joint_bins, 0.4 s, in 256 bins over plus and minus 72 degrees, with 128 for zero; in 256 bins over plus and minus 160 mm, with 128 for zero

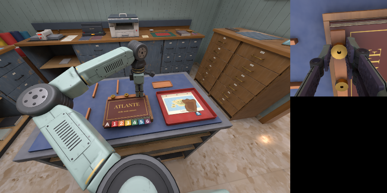R joints -50 103 75 109 73 100 33, 673 -48 951, 0 1 -100, -100 8 0, 24. Torso joints 618. Base. Camera 236 -13 1351, 70 -11 -71, -16 -99 0

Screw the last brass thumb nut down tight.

128 129 128 128 128 127 220 32 128 128 128 128
